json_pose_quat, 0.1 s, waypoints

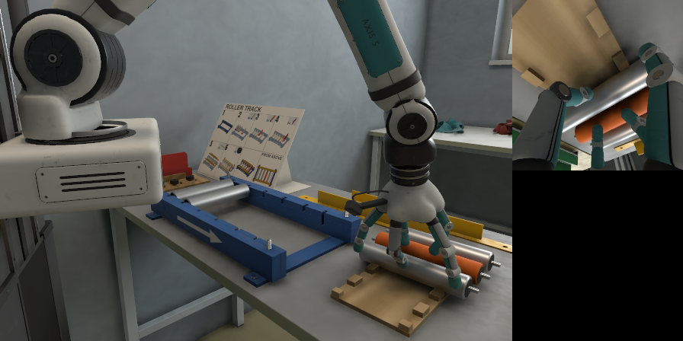R 583 -64 61, 18 10 -98, 86 47 20, 60, tips 0 -24 147, 86 -28 146, 26 36 147, -27 37 147, -86 -28 146. Base. Camera 167 -577 378, 25 93 -26, 97 -26 -2
{"arm": {"position": [0.583, -0.064, 0.061], "rotation": [0.052, 0.508, 0.855, 0.088], "gripper": 0.060, "thumb": [0.000, -0.024, 0.147], "index": [0.086, -0.028, 0.146], "middle": [0.026, 0.036, 0.147], "ring": [-0.027, 0.037, 0.147], "little": [-0.086, -0.028, 0.146]}, "base": [0.000, 0.000, 0.000]}

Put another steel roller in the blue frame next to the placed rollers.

{"arm": {"position": [0.589, -0.061, 0.031], "rotation": [0.054, 0.507, 0.856, 0.088]}}
